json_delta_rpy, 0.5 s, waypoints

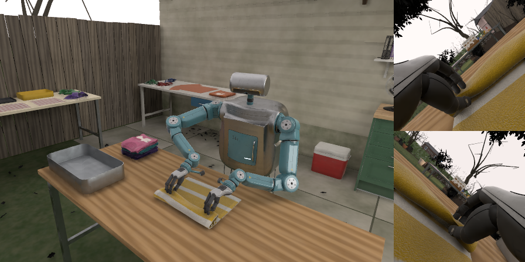R 621 -117 834, 57 2 -82, 82 4 57, 12, tips 16 35 123, 21 62 125, 4 64 125. L 620 123 835, 57 -1 -82, -82 2 -57, 18, tips 15 -31 124, 21 -64 125, 4 -65 125. Base. Camera 1403 690 1576, -72 -60 -34, -64 76 2

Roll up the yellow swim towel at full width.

{"right": {"position": {"x": -7.1, "y": 0.1, "z": 3.2}, "rotation": {"roll": -0.2, "pitch": 12.1, "yaw": -0.1}, "grip": 0.36, "thumb": {"thumb_x": -1.2, "thumb_y": -16.0, "thumb_z": 1.7}, "index": {"index_x": 0.0, "index_y": 11.6, "index_z": 1.0}, "middle": {"middle_x": 0.0, "middle_y": 9.7, "middle_z": 0.9}}, "left": {"position": {"x": -7.3, "y": 0.2, "z": 2.4}, "rotation": {"roll": 0.4, "pitch": 12.3, "yaw": 0.0}, "grip": 0.38, "thumb": {"thumb_x": -0.3, "thumb_y": 12.1, "thumb_z": 0.2}, "index": {"index_x": 0.0, "index_y": -10.3, "index_z": 0.1}, "middle": {"middle_x": 0.1, "middle_y": -10.3, "middle_z": 0.0}}, "base": {"forward": -0.1, "left": 0.0, "turn_left": 0.0}}
